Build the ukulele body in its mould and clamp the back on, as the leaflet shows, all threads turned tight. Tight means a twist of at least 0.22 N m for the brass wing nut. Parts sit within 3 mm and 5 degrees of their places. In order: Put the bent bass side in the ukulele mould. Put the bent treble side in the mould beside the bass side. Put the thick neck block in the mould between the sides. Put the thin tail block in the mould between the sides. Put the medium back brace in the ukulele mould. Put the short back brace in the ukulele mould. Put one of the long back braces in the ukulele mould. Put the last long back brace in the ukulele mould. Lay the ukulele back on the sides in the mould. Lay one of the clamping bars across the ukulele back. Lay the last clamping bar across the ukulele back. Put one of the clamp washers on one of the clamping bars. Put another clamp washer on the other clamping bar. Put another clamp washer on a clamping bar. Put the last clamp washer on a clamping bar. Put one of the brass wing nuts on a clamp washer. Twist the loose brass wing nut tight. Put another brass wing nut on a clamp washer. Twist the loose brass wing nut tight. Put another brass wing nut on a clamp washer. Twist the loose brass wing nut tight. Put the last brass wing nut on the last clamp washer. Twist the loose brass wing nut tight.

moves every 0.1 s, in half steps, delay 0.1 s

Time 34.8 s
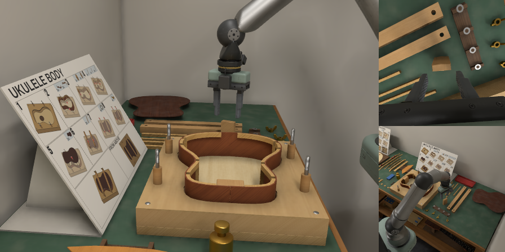C518 R531582519500600500591500458053e607473522

R500546500
R502542501
R502526501
R500510500501500498460
R500500500502500501460
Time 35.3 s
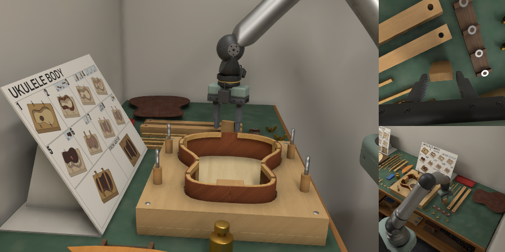C518 R532592519500600500590500457053e602477524

R500500500500500500460
R500500500500500500490
R500500500500500500490
R500500500500500500490
hold
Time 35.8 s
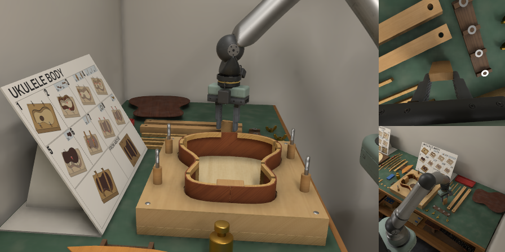C518 R532592519500600500590500457039e602477524

hold
hold
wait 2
R501478498
R499454491500498500500e522484493
R496436463500494500500e524476481
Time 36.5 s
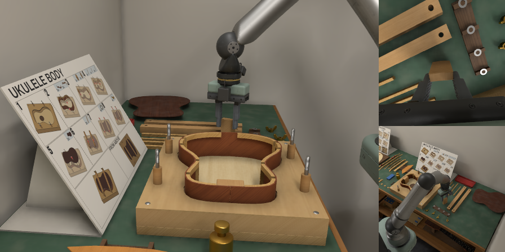C518 R532588519500600500590500457039e603476524

R495428432500490500500e521472465
R493424408500486500500
R494424400500484500500
R492426397500482500500
R491428395500482500500
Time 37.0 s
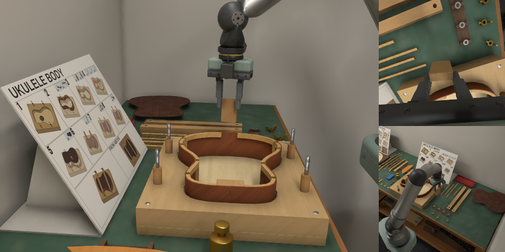C518 R530568497500600501595501468039e609469514

R492442393498482499500
R492466397498484499500
R493522432500490500500
R496576464500494500500
R500600489
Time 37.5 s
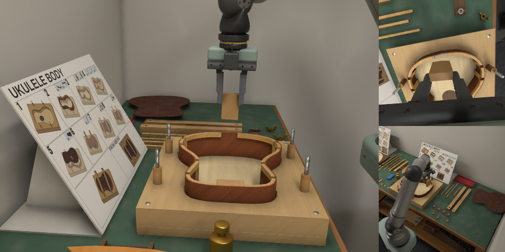C518 R528563473500600501598500482039e606468505

R501598498e454532515
R500578500
R500556500
R503528499
hold
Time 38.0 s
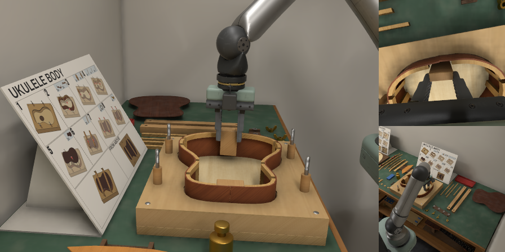C518 R528584472500600500598500482039e595475508

R499500502
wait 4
R501502503
R502504505
R500504506
R498504506
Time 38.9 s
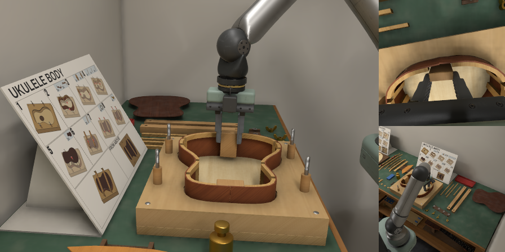C518 R528585473500600500598500482039e594476508

hold
R501502504500498500500
R502502505500492500500
R504502506500488500500
R504502506501488498500
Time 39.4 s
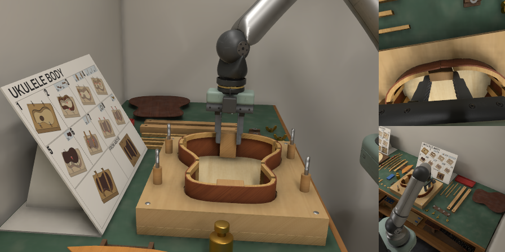C518 R528586474500600500599500485039e594476509

R501504503
R500506500500498500500
R500504500
hold
hold
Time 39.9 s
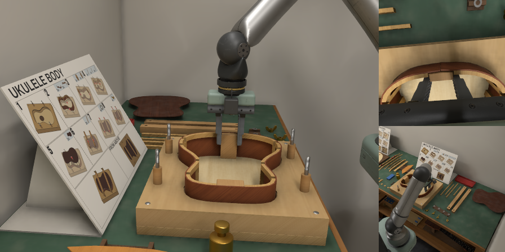C518 R528587475500600500600500490039e594476510

R500500500500500500510
R500500500500500500505
hold
hold
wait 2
R500480500
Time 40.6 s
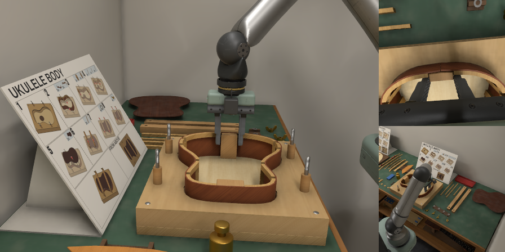C518 R528587475500600500600500490044e594476510

R500456500
R500424500
R496404505500504500500
R484410522500526500500
R468438542500550500496
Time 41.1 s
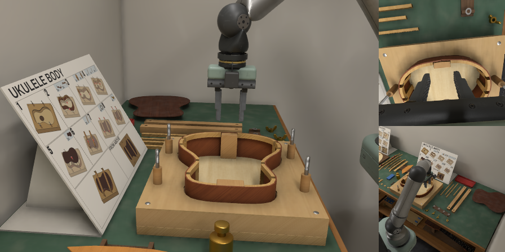C518 R528571475500600500599500489044e601471508

R456482552500566500500
R454518556500572500495
R451538559500574500500
R450542561500574500496e458534517
R453542560500574500500
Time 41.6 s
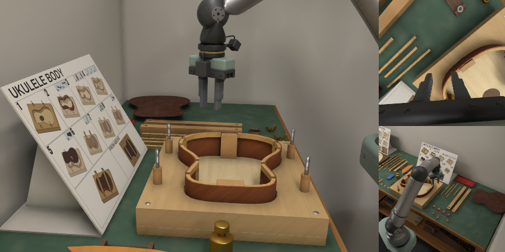C518 R516569491500600500571500429031e598473509

R453542560500574500495
R454540558502574501500
R453544560502572501495
R460558552500562500500
R468572542499550502497
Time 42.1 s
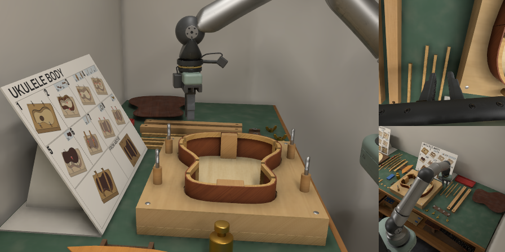C518 R503581507501600500509500400021e586484512

R481568523501530503500
R494550506
R500526500
hold
R500500500
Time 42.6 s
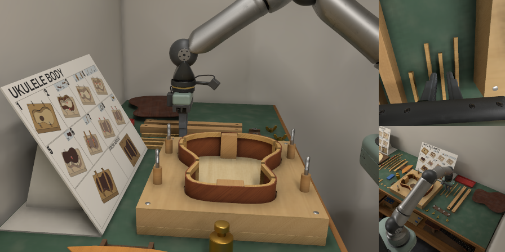C518 R500594511500600500491500400018e579492513

hold
hold
hold
R500514500
R500528500
R500536500
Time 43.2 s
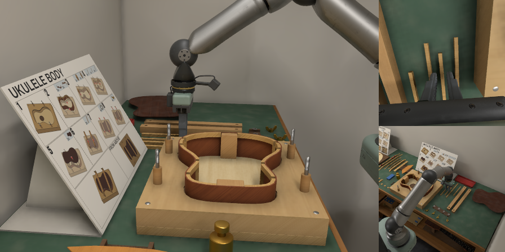C518 R500595511500600500491500400018e578492513

R500532500
R500520500
R498506499500500500482
hold
hold
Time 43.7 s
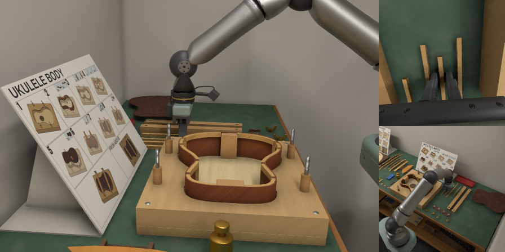C518 R499602511500600500491500400007e576495513

hold
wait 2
R500480500
R500454500
R500422500
R500398500e530464498
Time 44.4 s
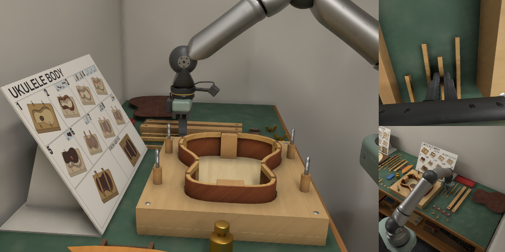C518 R499597511500600500491500400007e578493513

R500382500e535462498
R504382495
R512394468496500499500
R522412438494500500500
R533452410491500501500
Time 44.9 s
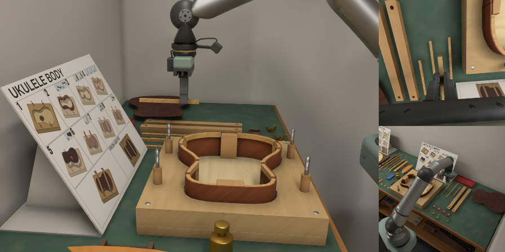C518 R500567508500600499491499400007e587482510

R540488389487500500500
R541506379487500500500
R541510379487500502500
R543510380486498503500
R543510381487498502500
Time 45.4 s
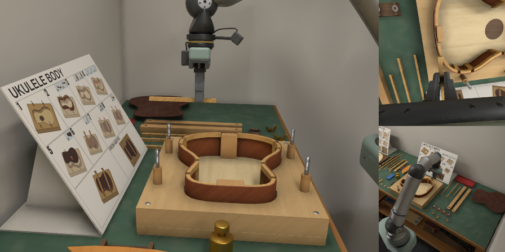C518 R511562479499599489491489401007e595474501

R543510381487500502500e512488479
R543510381487500502500
R542508383487500502500
R541508381487500502500
R543508380487498502500
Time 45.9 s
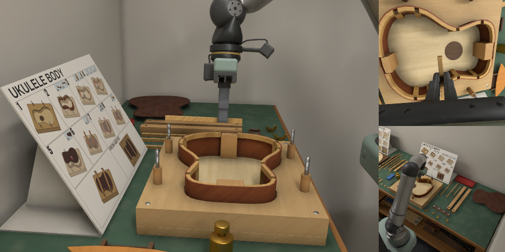C518 R522565446497597477492477403007e599470494

R542512383489498502500
R536532400489500502500
R527550425490500503500
R515554459
R505546487
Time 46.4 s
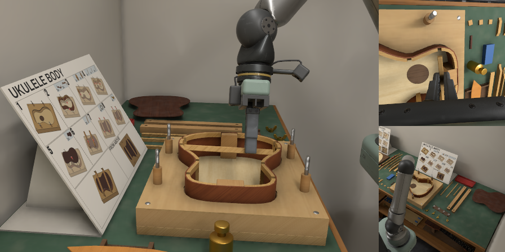C518 R533572418495594467493467406007e597471486

R500528500
hold
hold
hold
hold
